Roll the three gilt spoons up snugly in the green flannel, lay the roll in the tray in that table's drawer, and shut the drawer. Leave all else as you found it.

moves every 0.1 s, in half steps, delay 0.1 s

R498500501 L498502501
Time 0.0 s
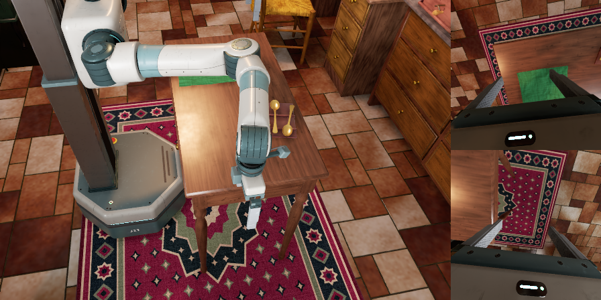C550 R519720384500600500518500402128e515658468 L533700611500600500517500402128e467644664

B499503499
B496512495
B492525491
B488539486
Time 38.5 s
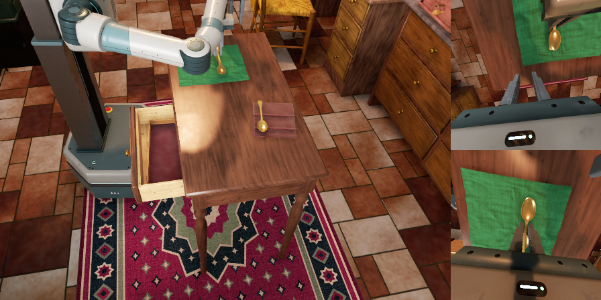C550 R497740588500600500599500517013e478684506 L517721624500600500402500483033e470659695

R498540500
R498528500
R498518500500500500517
hold
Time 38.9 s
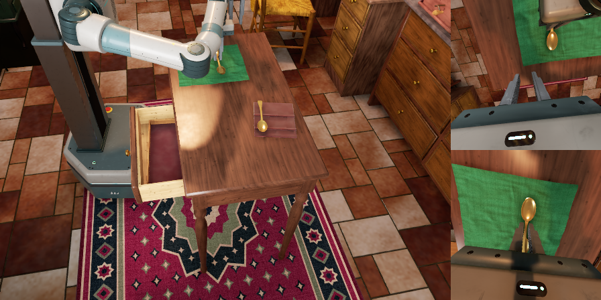C550 R497745588500600500599500517013e478687506 L517722624500600500402500483033e470659695

hold
hold
R499496498
R502464490
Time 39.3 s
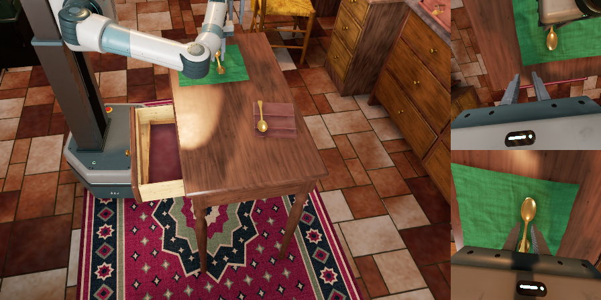C550 R497745588500600500599500517030e478687506 L517722624500600500402500483033e470659695

R510432478
R527428443500502498500
R543448406500504500500
R556472376500506500500
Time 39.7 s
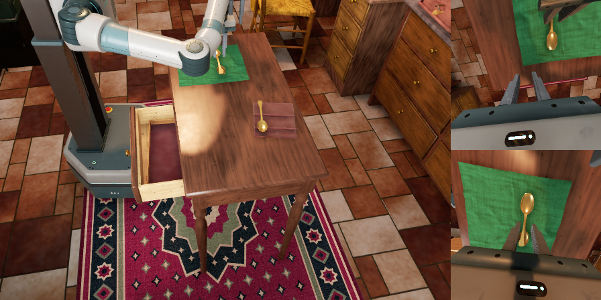C550 R500737583500600500599500517030e477683504 L517721624500600500402500483033e470659695

R564486364500506500500
R567490360500506500500
R567492360500506500500e462484416
R565492360498506500500
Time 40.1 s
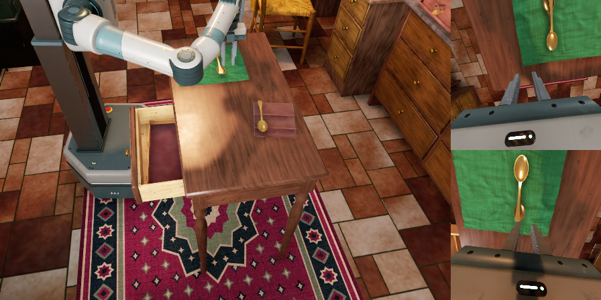C550 R511734560500600500599500513030e471681486 L517722624500600500402500483033e470659695

R565492360499506498500
R565492358499506498500
R567492358500506498500
R567492358500508500500
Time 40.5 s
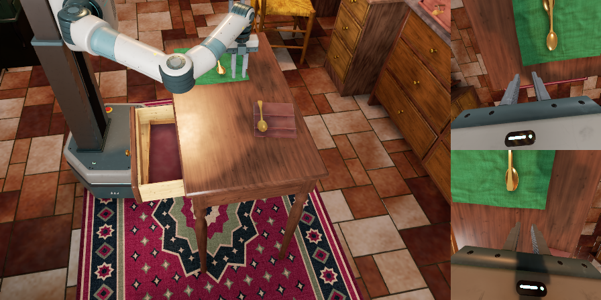C550 R520732540500600500599500510030e466679477 L517721624500600500402500483033e470659695

R567492360
R567492360498506500500
R567490360499506498500e490480483
R565490360499508498500
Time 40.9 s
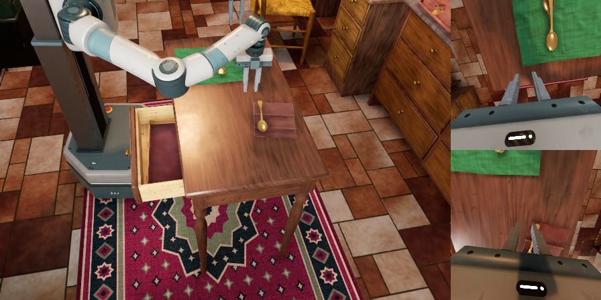C550 R531731518499600501600501507030e462678471 L517722624500600500402500483033e470659695

R563490367
R543494404
R525498444
hold
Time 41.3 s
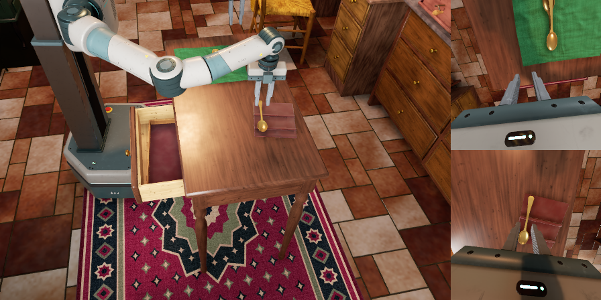C550 R540730499499600501600501504030e461675469 L517721624500600500402500483033e470659695

R501500496
R500500502498502500500
hold
hold
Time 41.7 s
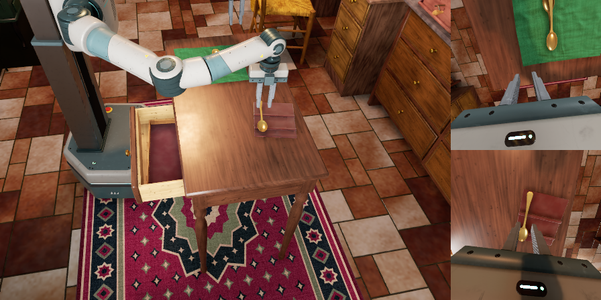C550 R541730497500600500600500503030e461675469 L517721624500600500402500483033e470659695

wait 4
R497500503
hold
hold
R496540501500504500500
R492578498500506500500
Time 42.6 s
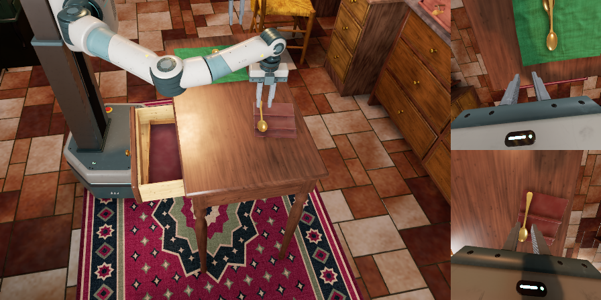C550 R541730497500600500600500503030e461675469 L517721624500600500402500483033e470659695

R492592498500508500500
R494576499
R496546499
R498526501
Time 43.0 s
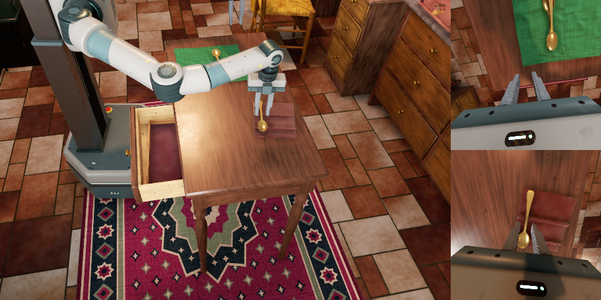C550 R540741497500600500600500499030e460681468 L517722624500600500402500483033e470659695

hold
hold
hold
R498500501500500500470
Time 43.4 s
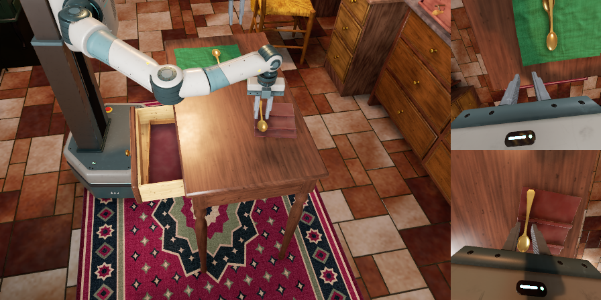C550 R540745497500600500600500499030e460683468 L517721624500600500402500483033e470659695

R498500501
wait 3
R498496501
R498488501
R497456503e507472506
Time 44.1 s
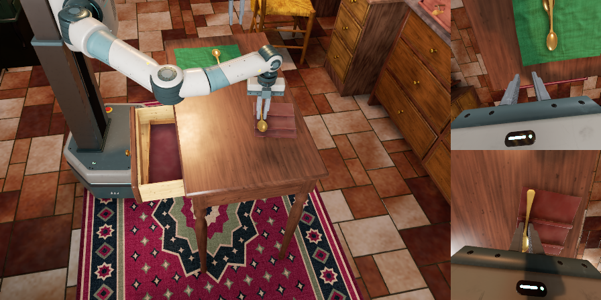C550 R540745497500600500600500499013e460683468 L517721624500600500402500483033e470659695

R493424511e507458506
R477416542498496500500e507458506
R459430578498494500500e508470508
R443460611500492500500e510486511
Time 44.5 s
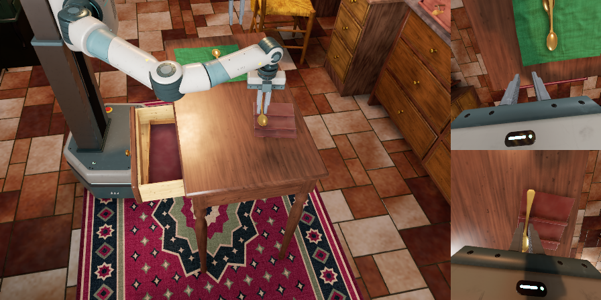C550 R539734500500600500600500500013e460677468 L517721624500600500402500483033e470659695

R436480628500492500500
R430494637501492502500
R429498641501490502500
R429500641501490502500
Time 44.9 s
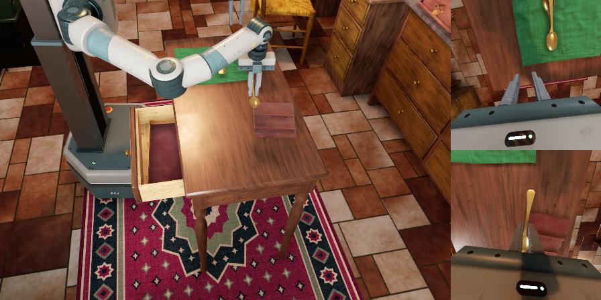C550 R531731516501600499600499504013e461677469 L517722624500600500402500483033e470659695

R429502641502490500500
R429502641502492500500e536500555
R427502640500492500500
R427502638500492500500
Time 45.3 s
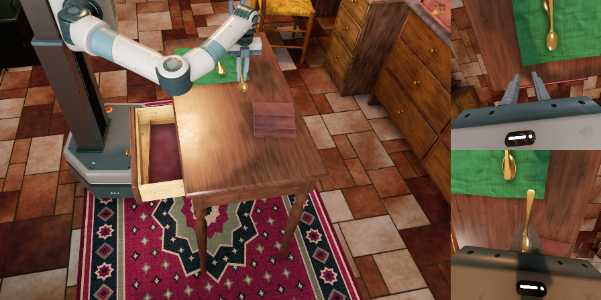C550 R520731538500600500600500509013e465678475 L517722624500600500402500483033e470659695

R429504641500492500500
R429510639501492502500
R429514639501492502500
R429518639501492502500
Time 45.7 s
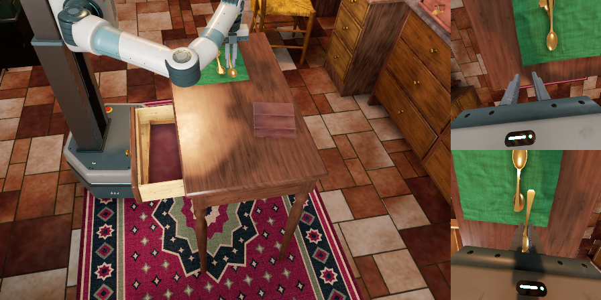C550 R509731560501600499599499513013e471678486 L517721624500600500402500483033e470659695

R431520631
R451516597500496500500
R470510554
hold
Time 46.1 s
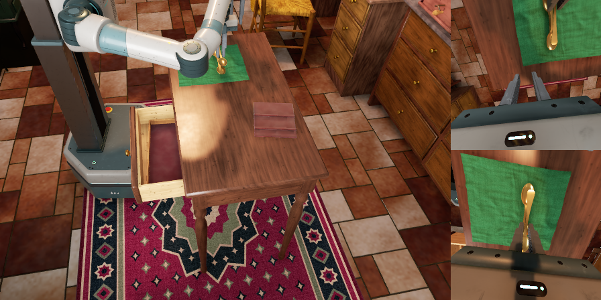C550 R499734581500600499599500516013e477681501 L517722624500600500402500483033e470659695

hold
hold
hold
hold
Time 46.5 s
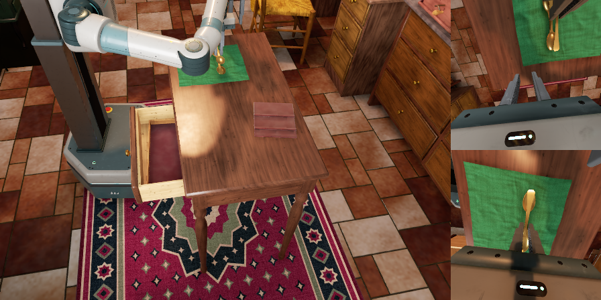C550 R498735584500600500599500517013e477681503 L517722624500600500402500483033e470659695

hold
R499502498
R499502496
hold
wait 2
